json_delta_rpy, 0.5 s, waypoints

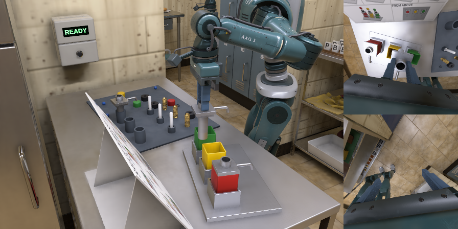R 332 -379 1088, 0 0 -100, 0 -100 0, 110. L 210 666 1123, 0 0 -100, 41 -91 0, 28. Base. Camera 102 1427 1475, 22 -87 -45, -97 -24 -2

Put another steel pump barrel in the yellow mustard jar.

{"right": {"position": {"x": -0.1, "y": -0.3, "z": 0.1}}, "left": {"position": {"x": -29.7, "y": 18.8, "z": -60.4}, "rotation": {"roll": -0.1, "pitch": 0.0, "yaw": -1.4}, "grip": 0.20}, "base": {"forward": -0.2, "left": 0.2, "turn_left": 0.0}}
